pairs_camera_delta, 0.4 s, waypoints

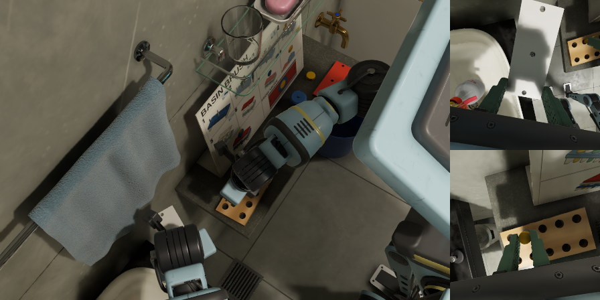R 18 94 1129, -21 27 94, 57 -75 34, 19. L -76 222 931, -2 31 95, 87 -47 17, 57. Base. Camera 1101, -6 -44 -90

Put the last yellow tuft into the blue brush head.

R: position x=+51 y=-58 z=-22 rotation rx=+0.0 ry=+0.1 rz=+0.0 grip=-4 | L: position x=+0 y=+0 z=+0 grip=-10 | base forward=+0 left=+0 turn_left=+0.0
